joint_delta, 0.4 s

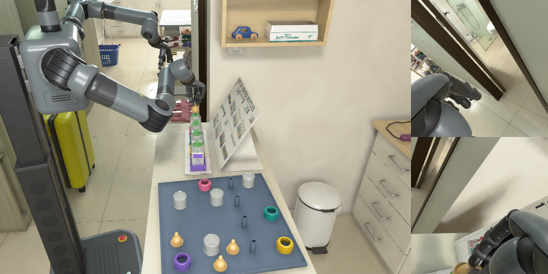R joints 52 23 -62 96 31 -69 45, 575 99 1025, 0 0 -100, 85 53 0, 3, tips 17 36 124, 24 55 125, 6 55 125, -14 43 56. L joints 57 102 -61 109 -116 71 -98, 518 424 1118, 0 0 -100, -64 -77 0, 96, tips 17 13 122, 29 -106 123, 6 -107 125, -18 -107 121. Torso joints 783. Camera 168 -1184 1627, 29 81 -51, 94 -34 0

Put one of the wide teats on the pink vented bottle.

R506494493486505490495497t501509498i500496499m500495498r500500500
